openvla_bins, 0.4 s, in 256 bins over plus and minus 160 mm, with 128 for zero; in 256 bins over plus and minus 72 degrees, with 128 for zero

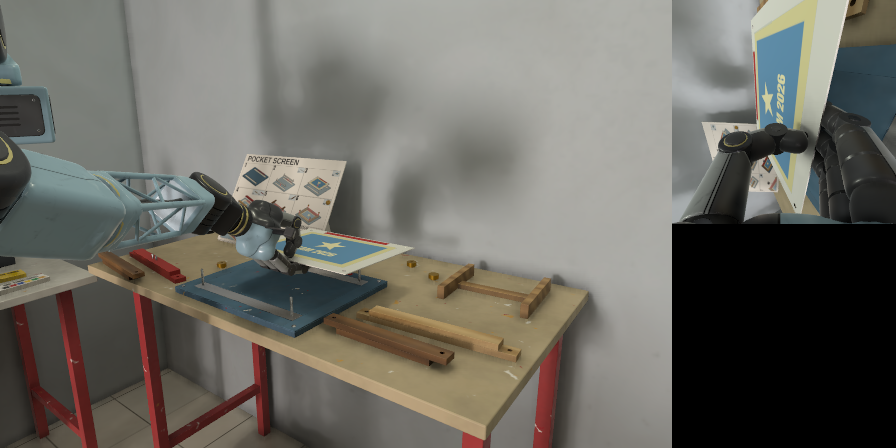R -81 51 1046, 55 31 78, -29 94 -17, 0, tips 0 14 142, 30 23 181, 0 23 182, -30 23 182. Camera 433, -2 -97 -25

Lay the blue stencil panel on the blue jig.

66 134 136 129 129 128 0 128 130 127 128 127 129 128 127 129 128 128 128
